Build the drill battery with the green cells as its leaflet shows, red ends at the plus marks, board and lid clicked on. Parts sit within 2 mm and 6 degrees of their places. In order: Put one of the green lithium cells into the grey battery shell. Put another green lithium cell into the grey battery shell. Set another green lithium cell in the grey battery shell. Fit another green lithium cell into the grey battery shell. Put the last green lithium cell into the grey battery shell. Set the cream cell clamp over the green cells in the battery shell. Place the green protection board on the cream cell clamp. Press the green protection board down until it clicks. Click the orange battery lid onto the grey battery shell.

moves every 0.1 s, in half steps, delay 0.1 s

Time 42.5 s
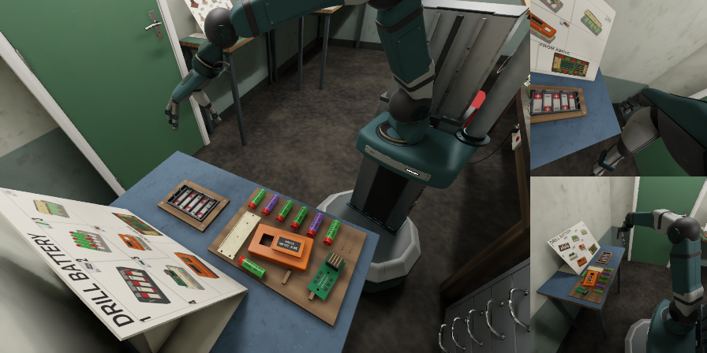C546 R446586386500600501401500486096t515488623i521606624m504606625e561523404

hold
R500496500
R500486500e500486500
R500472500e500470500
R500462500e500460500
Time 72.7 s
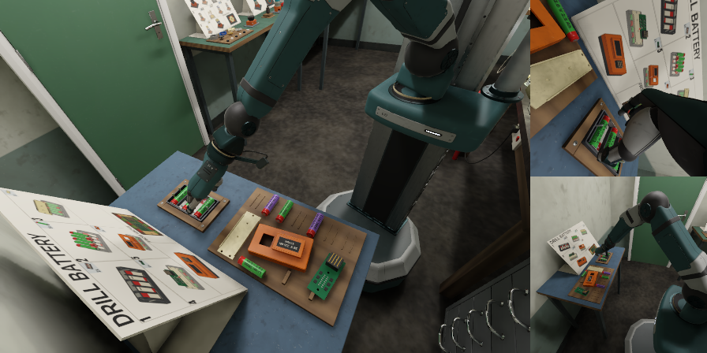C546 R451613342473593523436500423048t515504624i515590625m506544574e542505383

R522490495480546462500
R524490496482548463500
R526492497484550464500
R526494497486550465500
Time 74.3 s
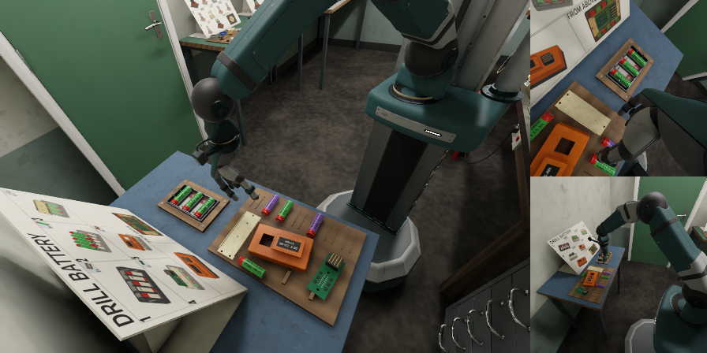C546 R478608338549579463440561552048t515504624i515590625m506544574e542507380

R533506500520554481500
R535504501524554482500
R535504501527554484500
R534504498529552485500
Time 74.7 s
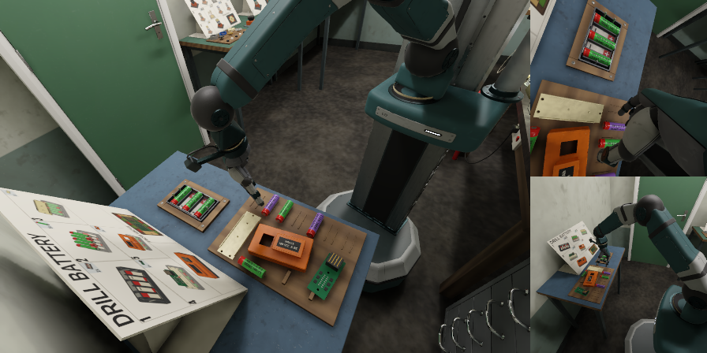C546 R486609338542579455483556581048t515504624i515590625m506544574e541510377

R535504496533550487500
R537504497536550488500
R534502498539548492500
R535504496540546494500
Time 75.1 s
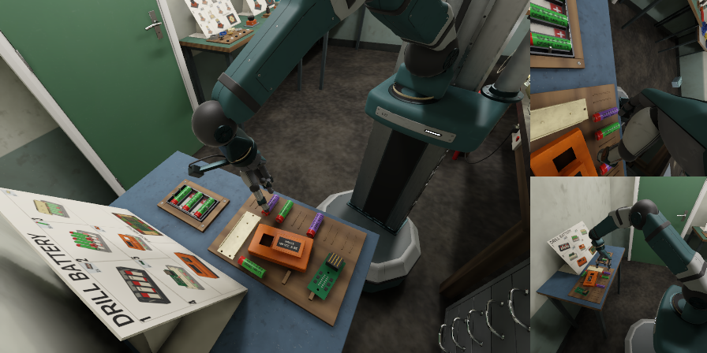C546 R494610337533586462521533592048t515504624i515590625m506544574e541514372

R533504496542542495500
R530504497539536496500
R521502499529526498500
R513500500518514500500
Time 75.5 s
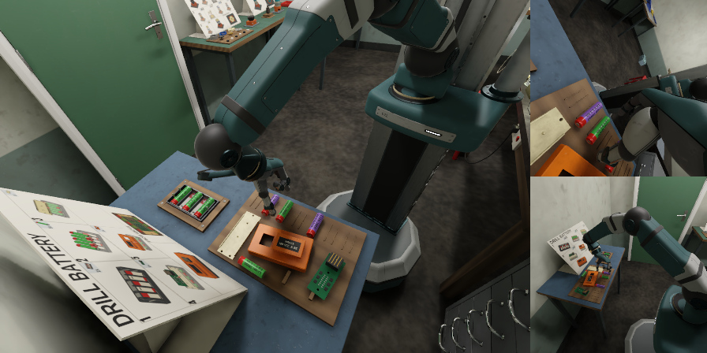C546 R500611337527594480549505587048t515504624i515590625m506544574e540519367

R506500501509506500500
hold
hold
hold
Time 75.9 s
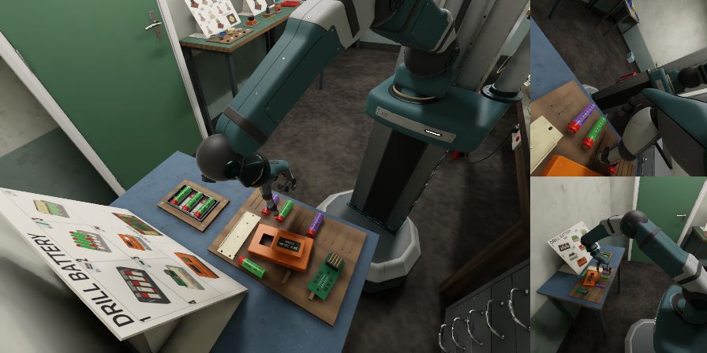C546 R501611337526595484553500585048t515504624i515590625m506544574e540520366

R500522500
R503544499
R503544499
R502532501
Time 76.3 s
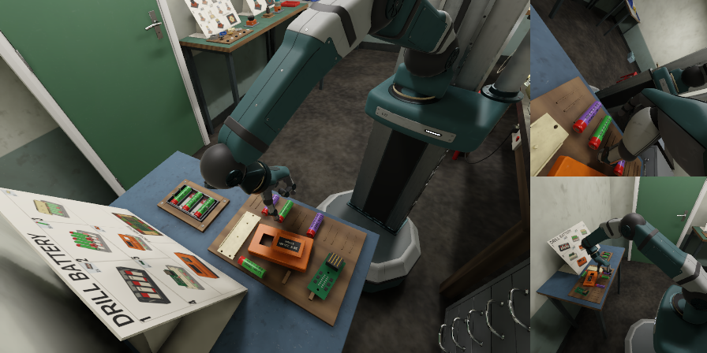C546 R502618337526595484553500585048t515504624i515590625m506544574e539523365

R500520500
R500514500
R500510500
R500506500
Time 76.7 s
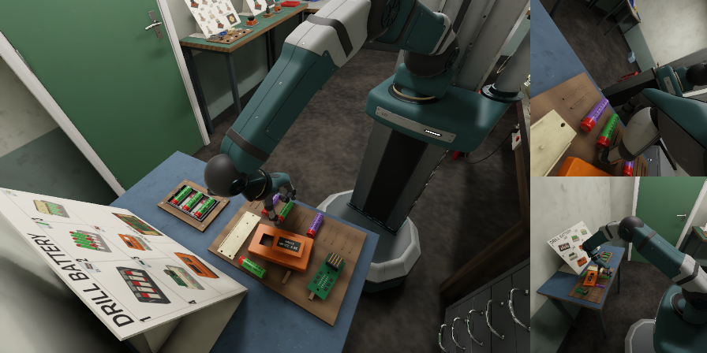C546 R502622337526595484553500585048t515504624i515590625m506544574e538525364

hold
hold
Rt500505500i500494500
hold
Ri500495500
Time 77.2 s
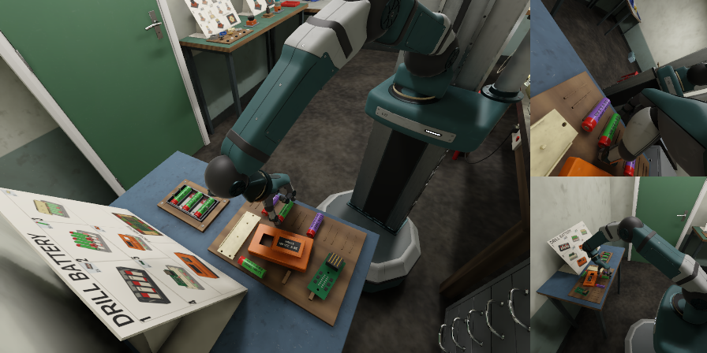C546 R502622337526595484553500585043t515507624i515586625m506544574e538525364

Rt500504500i500495500
Ri500496500
Rt501509500i501490500m500500498
Rt501515499i501485499m500500497
Rt501516499i501484499m500500497
Rt501517499i501483499m500500497
Rm500500497
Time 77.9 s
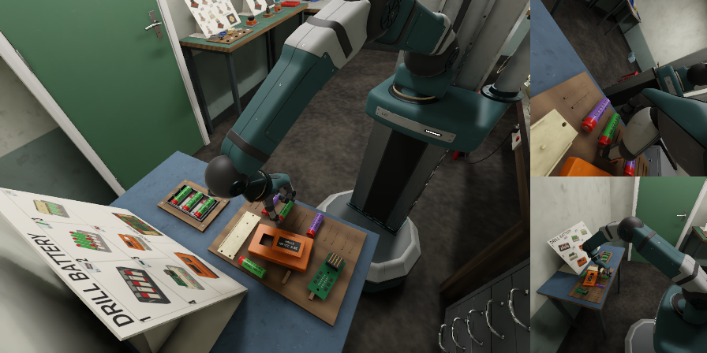C546 R502622337526595484553500585040t515509624i515583625m506544571e538525364

Ri501483498m500500497
Rm500500497
hold
R500498500m500500497
R500486500
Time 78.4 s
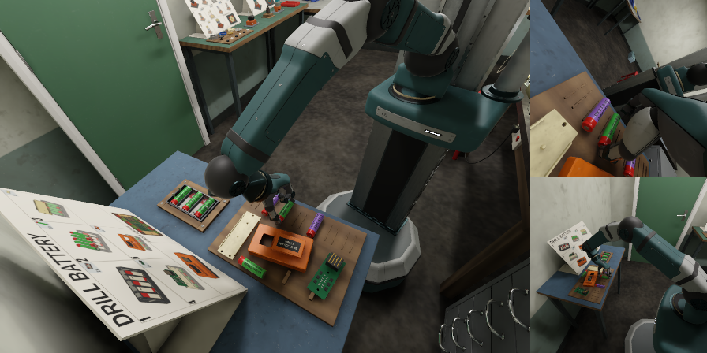C546 R502622337526595484553500585040t515508624i515583625m506544567e538525364

R500472504m500500497
R500456533493500501500
R500448566483500503500
R501454598478500505500m500501499
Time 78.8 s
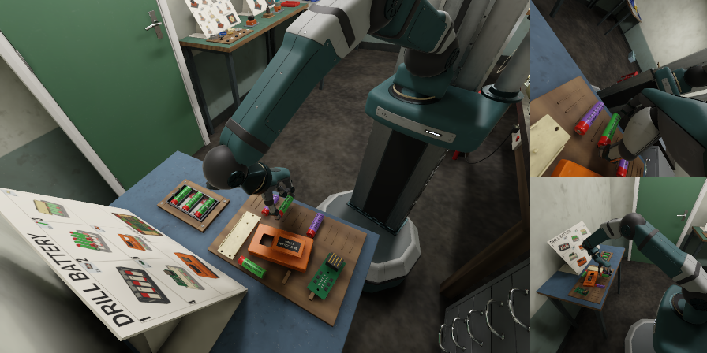C546 R502615341525595480553504585040t515508624i515582625m506544564e540515371

R501468615474500508500
R503474621473500511500
R505476622476502513500
R506478620477502516500
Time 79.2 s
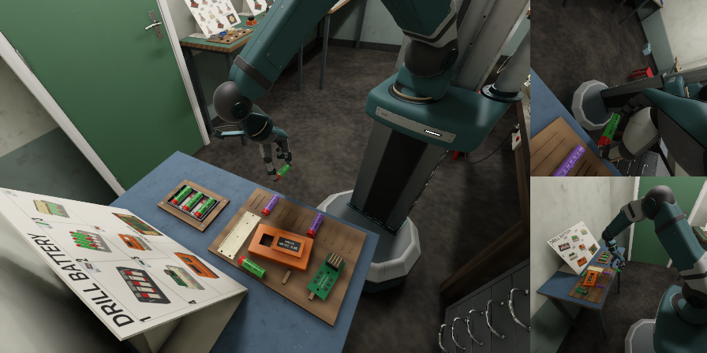C546 R502609363519591463552522582040t515508624i515582625m506545563e546501386

R502482618480502519500
R501490615482502520500
R497500616485500524500
R495506615487498527500
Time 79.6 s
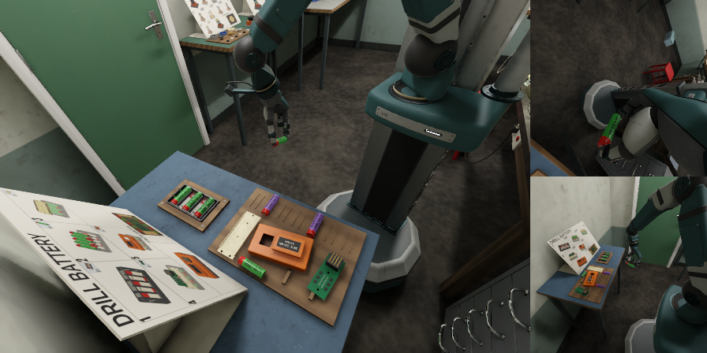C546 R502605394504585447548545576040t515508624i515582625m506545563e557488407

R493510614491498529500t500518498
R491512608496496527500
R490510597499494526500
R490508568500496518500
